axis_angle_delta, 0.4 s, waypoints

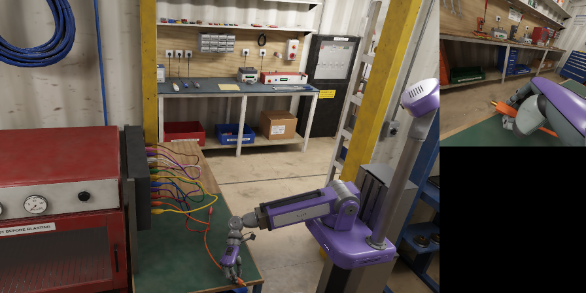R 551 85 17, -21 42 -88, 77 63 12, 19, tips 16 29 122, 24 64 123, 7 63 123, -9 31 78, -19 32 70. Base. Camera 976 1013 1157, -27 -85 -45, -96 27 8

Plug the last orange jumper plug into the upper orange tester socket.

position: -0.1 0.0 -0.1; rotation: 0.01 0.96 0.28 0.1; gripper: 0.1; thumb: 0.2 2.6 -1.1; index: -0.2 -1.5 -0.4; middle: -0.1 -1.4 -0.7; ring: 0.0 -0.1 -0.4; little: 0.2 -0.1 -0.4
base: 0.0 0.0 0.0
